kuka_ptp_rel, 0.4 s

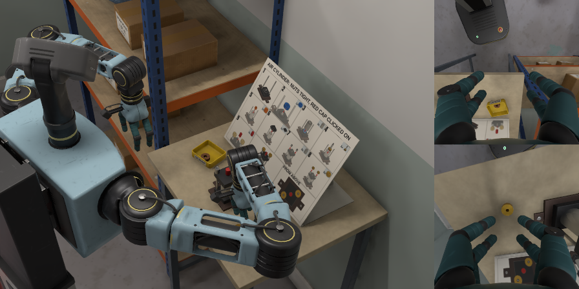R joints 88 65 -101 126 77 -80 -2, 398 -234 62, 7 -4 -100, 44 90 0, 35, tips 18 -25 130, 19 26 131, -19 25 131, -19 -25 131. L joints 90 51 -82 134 95 -96 -22, 329 134 159, 0 0 -100, 26 96 0, 72, tips 19 44 131, 19 -44 131, -19 -44 131, -19 44 131. Torso joints 657. Base. Camera -340 -859 1255, 51 51 -69, 71 -70 1

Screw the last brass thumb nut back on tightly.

R: PTP_REL {A1 -3.96, A2 -1.48, A3 -1.94, A4 -1.99, A5 -4.42, A6 3.69, A7 0.84}
R: GRIP(34.4)
L: GRIP(71.8)
